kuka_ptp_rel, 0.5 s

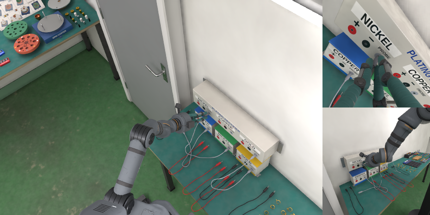R joints -28 89 61 87 57 -42 75, 403 -556 1011, 0 -88 -47, 0 -47 88, 14. Torso joints 845. Base. Camera -430 100 2564, 53 -27 -80, -60 -79 -14

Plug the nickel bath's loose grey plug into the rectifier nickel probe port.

PTP_REL {A1 1.92, A2 -1.24, A3 1.17, A4 -2.10, A5 0.15, A6 -0.11, A7 -0.50}
GRIP(0.0)
